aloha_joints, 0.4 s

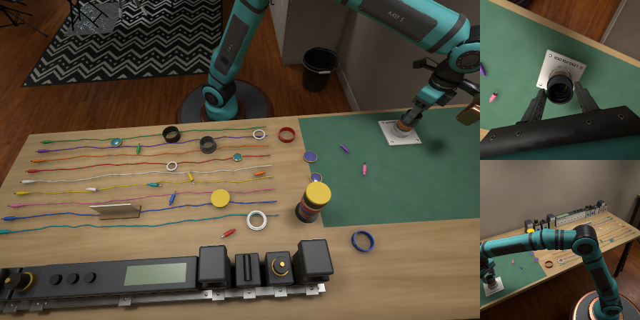R joints -61 20 86 0 75 23, 445 685 855, 0 -1 -100, -62 79 0, 54. Base. Camera 961 160 1432, -52 -5 -85, -2 100 -5
[-1.060, 0.343, 1.498, -0.004, 1.303, 0.398, 0.49, 0.000, 0.000, 0.000]

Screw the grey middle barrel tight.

[-1.058, 0.342, 1.498, 0.003, 1.300, -0.726, 0.49, 0.000, 0.000, 0.000]
